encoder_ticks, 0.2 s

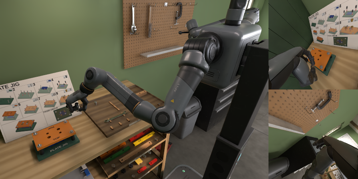R joints 49 105 -61 133 44 -97 105, 474 -470 359, -5 -36 -93, 49 -82 29, 96, tips 17 -13 122, 29 106 123, 6 107 125, -18 107 121. L joints -11 40 16 109 13 -82 52, 441 583 191, 0 0 -100, -55 -84 0, 1, tips 17 -33 107, 25 -58 108, 6 -44 65, -13 -41 58. Torso joints 845. Base. Camera -226 828 687, 64 -59 -49, -67 -74 1
2603,3239,1350,3565,2548,939,3246,96,17,-13,122,29,106,123,6,107,125,-18,107,121,1928,2501,2233,3286,2199,1116,2641,1,17,-33,107,25,-58,108,6,-44,65,-13,-41,58,845,0,0,2048

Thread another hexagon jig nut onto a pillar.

2603,3239,1350,3565,2547,938,3246,96,17,-13,122,29,106,124,6,107,125,-18,107,121,1953,2559,2287,3197,2297,1174,2527,0,18,-36,106,25,-55,107,6,-44,65,-13,-42,58,845,0,0,2048
